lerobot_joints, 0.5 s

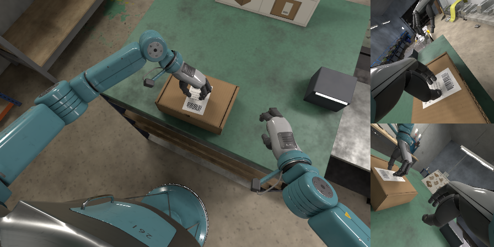R joints 52 76 -68 132 16 -37 65, 468 -236 158, 39 17 -90, 84 34 43, 34, tips 15 22 124, 21 72 126, 4 72 125. L joints 66 13 -58 66 82 -70 -41, 530 -2 101, -6 -5 -100, -15 99 -4, 26, tips 15 -26 124, 21 -67 125, 4 -67 125. Torso joints 360. Base. Camera 243 -131 707, 28 19 -94, 36 -93 -8
{"right_j1.pos": 52.2, "right_j2.pos": 76.2, "right_j3.pos": -68.1, "right_j4.pos": 131.7, "right_j5.pos": 15.9, "right_j6.pos": -36.5, "right_j7.pos": 64.7, "right_grip.pos": 36, "right_thumb_x.pos": 15.0, "right_thumb_y.pos": 22.4, "right_thumb_z.pos": 124.1, "right_index_x.pos": 21.2, "right_index_y.pos": 71.6, "right_index_z.pos": 125.8, "right_middle_x.pos": 4.1, "right_middle_y.pos": 71.6, "right_middle_z.pos": 124.9, "left_j1.pos": 65.7, "left_j2.pos": 12.6, "left_j3.pos": -57.7, "left_j4.pos": 66.0, "left_j5.pos": 81.5, "left_j6.pos": -70.4, "left_j7.pos": -41.0, "left_grip.pos": 27, "left_thumb_x.pos": 14.9, "left_thumb_y.pos": -26.3, "left_thumb_z.pos": 124.3, "left_index_x.pos": 21.1, "left_index_y.pos": -67.2, "left_index_z.pos": 125.4, "left_middle_x.pos": 4.2, "left_middle_y.pos": -66.9, "left_middle_z.pos": 125.4, "t1.pos": 359.8, "forward.pos": 0.0, "left.pos": 0.0, "turn_left.pos": 0.0}

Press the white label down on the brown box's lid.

{"right_j1.pos": 52.2, "right_j2.pos": 76.1, "right_j3.pos": -68.1, "right_j4.pos": 131.4, "right_j5.pos": 16.1, "right_j6.pos": -36.3, "right_j7.pos": 64.5, "right_grip.pos": 35, "right_thumb_x.pos": 15.0, "right_thumb_y.pos": 23.1, "right_thumb_z.pos": 124.1, "right_index_x.pos": 21.2, "right_index_y.pos": 71.6, "right_index_z.pos": 125.8, "right_middle_x.pos": 4.1, "right_middle_y.pos": 71.7, "right_middle_z.pos": 124.8, "left_j1.pos": 67.5, "left_j2.pos": 7.2, "left_j3.pos": -57.3, "left_j4.pos": 54.4, "left_j5.pos": 82.2, "left_j6.pos": -69.4, "left_j7.pos": -47.4, "left_grip.pos": 27, "left_thumb_x.pos": 15.2, "left_thumb_y.pos": -26.5, "left_thumb_z.pos": 124.4, "left_index_x.pos": 21.1, "left_index_y.pos": -67.3, "left_index_z.pos": 125.4, "left_middle_x.pos": 4.2, "left_middle_y.pos": -67.1, "left_middle_z.pos": 125.7, "t1.pos": 359.9, "forward.pos": 0.1, "left.pos": 0.1, "turn_left.pos": 0.0}
